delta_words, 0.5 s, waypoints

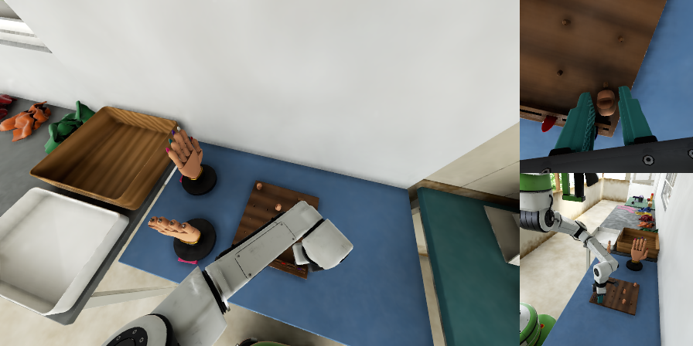R 139 607 58, 0 100 0, 99 0 15, 30. Base. Head 10 59. Camera 1439, 0 86 52, 100 0 0

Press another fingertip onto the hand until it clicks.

R down 5 tipaway 0 close 20 B500500500 E500500
